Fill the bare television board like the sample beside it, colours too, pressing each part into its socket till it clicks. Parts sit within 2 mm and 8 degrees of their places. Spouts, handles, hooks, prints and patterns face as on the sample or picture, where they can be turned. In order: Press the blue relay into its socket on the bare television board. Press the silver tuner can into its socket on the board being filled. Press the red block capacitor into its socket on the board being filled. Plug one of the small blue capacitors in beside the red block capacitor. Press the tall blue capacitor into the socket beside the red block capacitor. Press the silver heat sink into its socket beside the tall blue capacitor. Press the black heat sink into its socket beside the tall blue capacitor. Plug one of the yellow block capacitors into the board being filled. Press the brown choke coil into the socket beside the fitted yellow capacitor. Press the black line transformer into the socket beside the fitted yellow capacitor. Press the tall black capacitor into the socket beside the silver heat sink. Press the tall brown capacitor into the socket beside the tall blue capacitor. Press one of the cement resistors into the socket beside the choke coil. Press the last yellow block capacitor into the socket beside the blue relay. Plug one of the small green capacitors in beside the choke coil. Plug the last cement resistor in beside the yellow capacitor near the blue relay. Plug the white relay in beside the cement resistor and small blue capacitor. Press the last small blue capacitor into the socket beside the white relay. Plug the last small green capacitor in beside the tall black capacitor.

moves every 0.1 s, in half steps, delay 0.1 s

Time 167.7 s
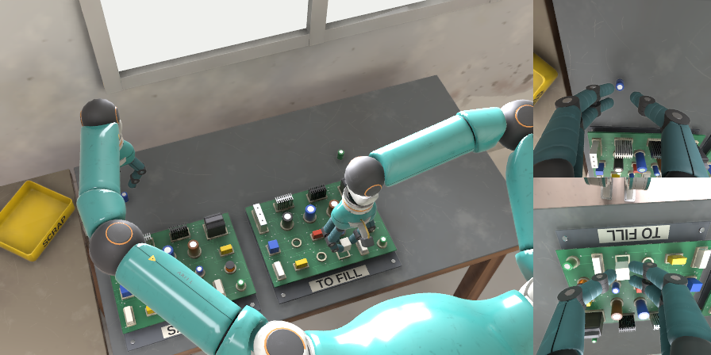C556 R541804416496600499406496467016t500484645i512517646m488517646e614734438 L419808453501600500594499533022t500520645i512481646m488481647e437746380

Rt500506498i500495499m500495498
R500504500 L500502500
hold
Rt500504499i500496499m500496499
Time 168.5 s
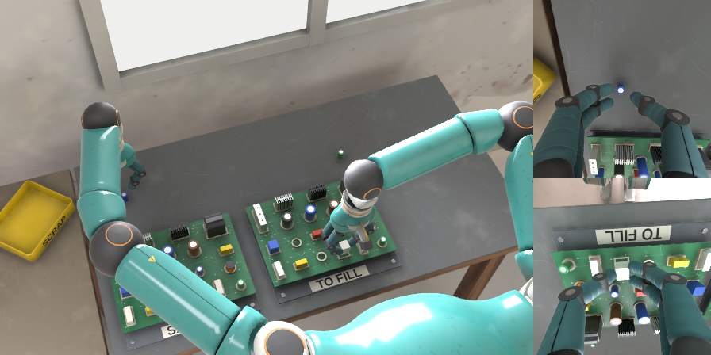C556 R541806416496600499406496467016t500484646i512517646m488517646e614735438 L419809453500600500594500533022t500520645i512481646m488481647e437746380

R502500499m500498499
Rt500503499
Rt500504499i500497499m500497499
Rt500505499i500495499m500495499
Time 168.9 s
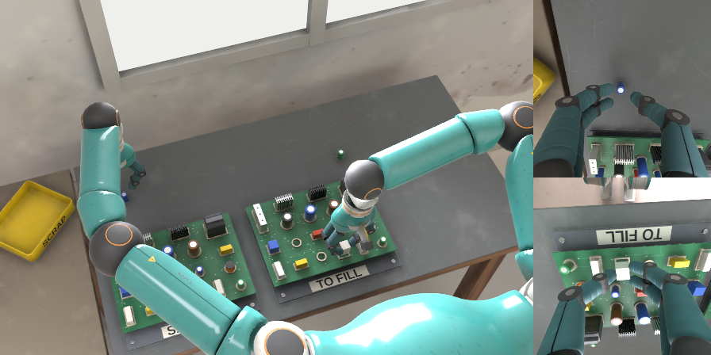C556 R541806415496600499406496467016t500484646i512517646m488517646e614735438 L419809453500600500594500533022t500520645i512481646m488481647e437746380

Rt500506498
hold
R499502498502502499500t500505498i500497499m500496499 L500506500
R497506497505504497500t500503499m500497499 L500510500
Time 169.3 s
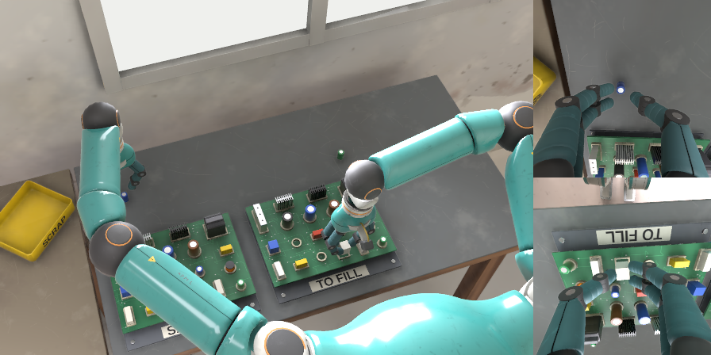C556 R541806415496600499405496468016t500484646i512517647m488517647e613735438 L419809453500600500594500533022t500520645i512481646m488481647e437747380

R499508498505506497500i500498499m500498499 L502516501
R499510498503506497500 L502520501t500496500i500504500m500504500
R498510499 L500522500t500495500m500505500
R500510500t500502499 L500520500t500495500i500505500m500505500
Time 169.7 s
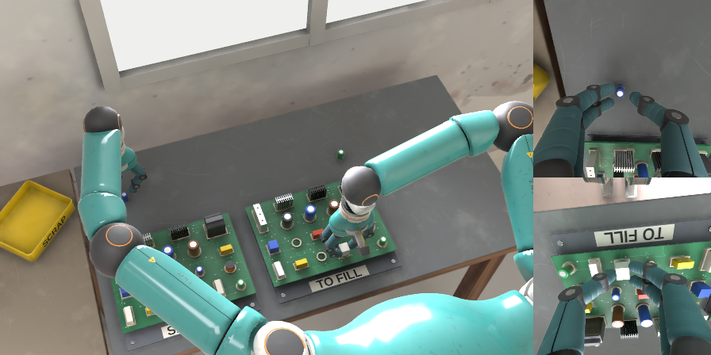C556 R541808415499600502404499471016t500484646i512517646m488517646e611735438 L419813453500600500594500533016t500517645i512484646m488484647e437748380

R500508500t500501500i500499500m500499500 L500512500t500495500i500505500m500505500
R500506500t500499500i500501500m500501500 L500506500t500498499i500502499m500502499
Rt500498500i500502500m500502500 Lt500490496i500508497m500508497
R500504500t500497500i500504500m500504500 L500502500t500497499i500502499m500502499
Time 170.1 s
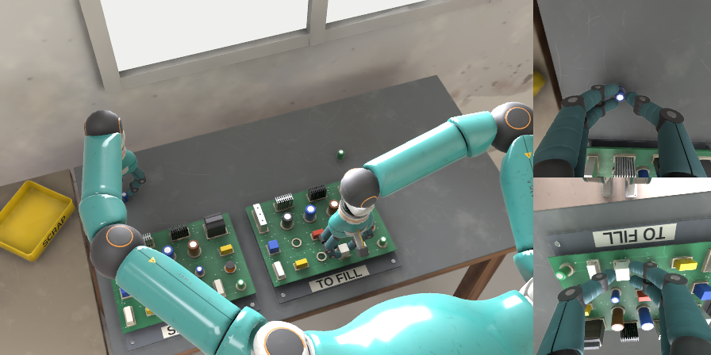C556 R541809415499600502404499471019t500482646i512518646m488518647e611735438 L419815453500600500594500533007t500512644i512488646m488488646e437749380

Rt500496500i500504500m500504500 Lt500493498i500505499m500506499
R500498500t500496500i500502500m500502500 Lt500487495i500509497m500511496
R500490500 Lt500485493i500511496m500513495
R500482500 Lt500487494
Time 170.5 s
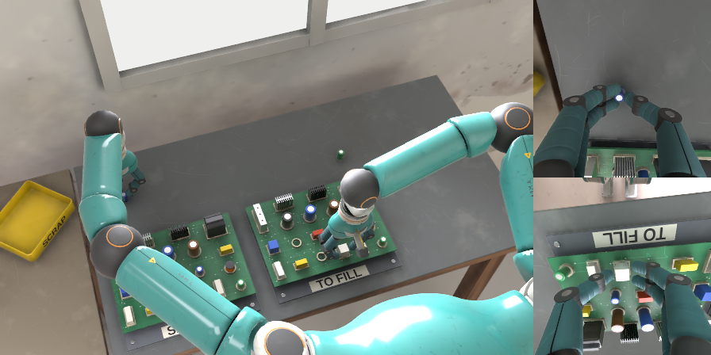C556 R541808415499600502404499471026t500478646i512521646m488521647e611735438 L419815453500600500594500533003t500510644i512491645m488489646e437749380

R500480500 Lt500490495i500507497m500510496
R498482499 Lt500492496i500505498m500508497
R489490497 Lt500493497m500507497
R479496494499500498500 Lt500494498i500504499m500506498
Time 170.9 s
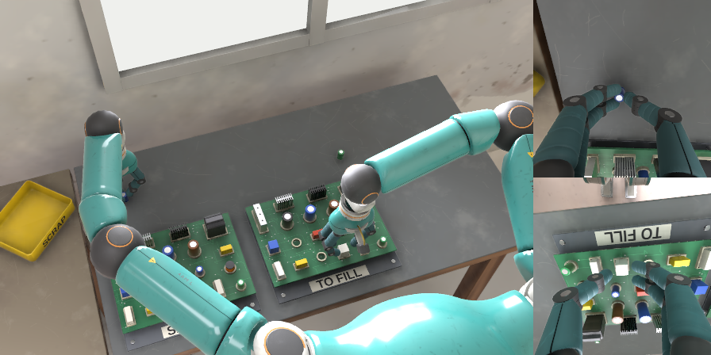C556 R540805415498600502404499471027t500478646i512521646m488521647e610733438 L419815453500600500594500533003t500510644i512491645m488489646e437749380

R475502494497500497500 Li500503499m500507498
R478508496e476500497 Lt500494498m500506498
R488516498498500499500 Lt500495498i500503499m500505498
R496522499 Lt500496498i500502499
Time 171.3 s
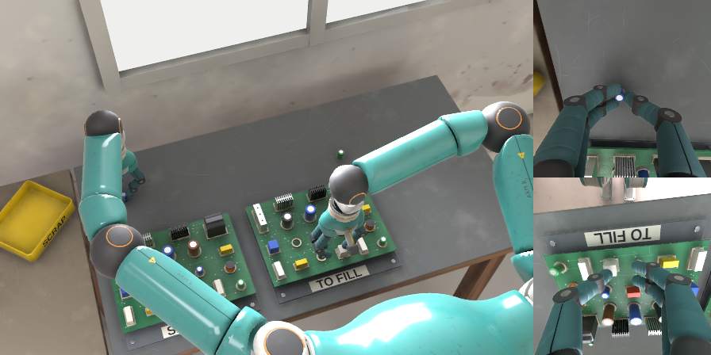C556 R536806414500600500404500471027t500478646i512521646m488521647e605734437 L419815453500600500594500533004t500511645i512490646m488489646e437749380

R500526500 Li500501500m500504499
R500532500 Lt500497499
Rt500500501 Lm500504498
R498530499
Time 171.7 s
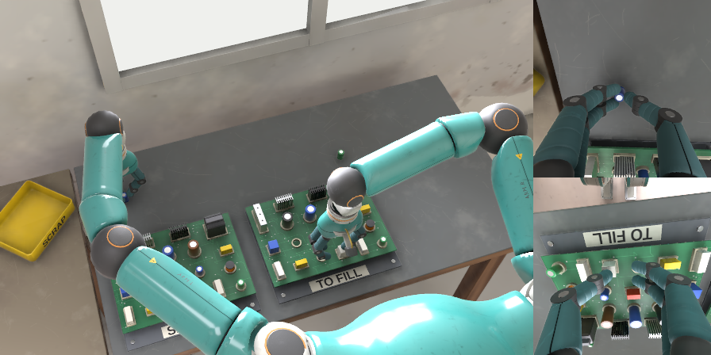C556 R536807414501600501404502471026t500478644i512521646m488521647e604734437 L419815453500600500594500533005t500511645i512490646m488489647e437749380

Lt500497499
Li500501500m500503499
Rt500500503
hold
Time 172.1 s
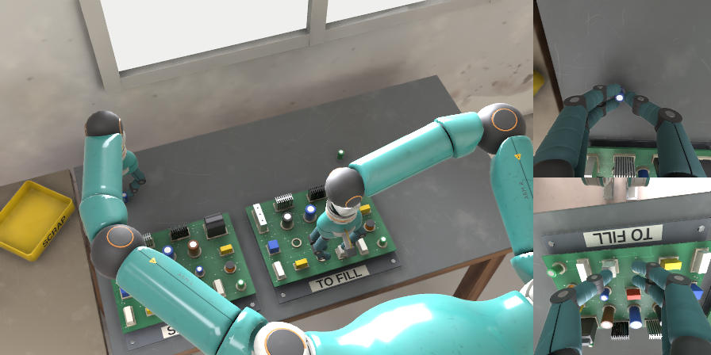C556 R536807414502600501404502471026t500478644i512521646m488521647e604734437 L419815453500600500594500533005t500511645i512490646m488489646e437749380

L497502503
L496502505t500498499
Rt500499503 Lm500503499
Li500500499
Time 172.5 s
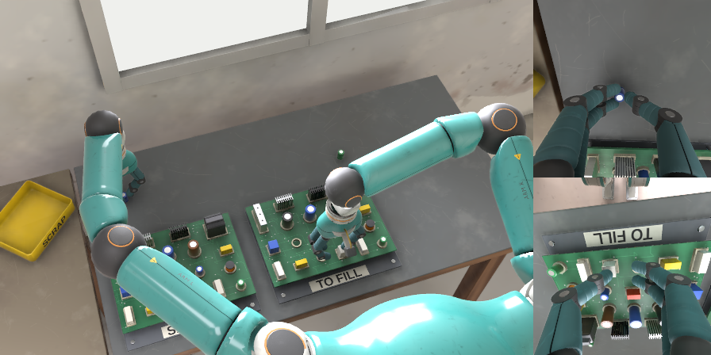C556 R536807414502600501404503471026t500478645i512521646m488521647e604734437 L419815453500600500594500533005t500511645i512490646m488489646e437749381

hold
Lt500497499i500501500
R500522500 L499492502t500495498i500503499m500505498
R500506500 L502476501t500494498m500506498
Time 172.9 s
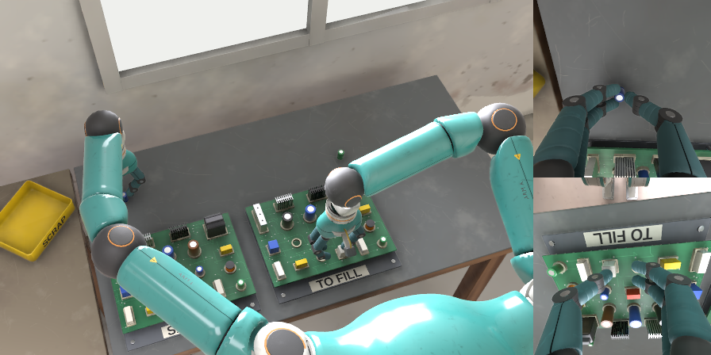C556 R536807414502600501404503471026t500478646i512521646m488521647e604734437 L419814453500600500594500533005t500511645i512490646m488489646e437749381

R500488500 L516460496500504500500t500495498
R499474502 L538450486500508500500
R502464515t500502499i500498500m500498500 L561448477499512502500m500505498
R507462533499502502500t500503498 L578456471499516502500t500496499
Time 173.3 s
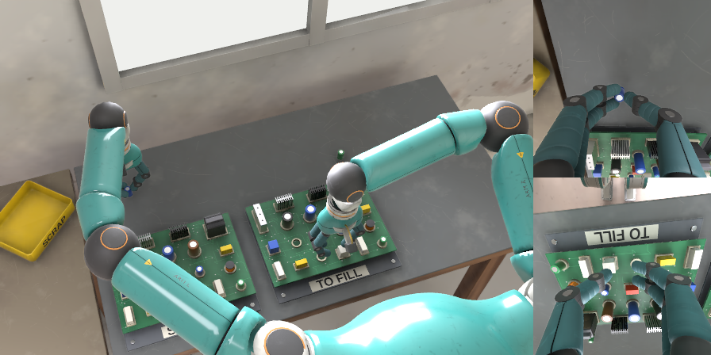C556 R536802415501600500404501471026t500478647i512521646m488521646e606733437 L426805450500600500596500528004t500511645i512490646m488489646e435743376

R508468550499504502500 L587468468498518499500t500497499m500504499e489470467
R508478557500506500500e523488499 L591474467498516499500i500502500
R509486561500506500500 L594478466500516500500i500501500
R509488561500506500500 L594482466500516500500t500497499m500503499
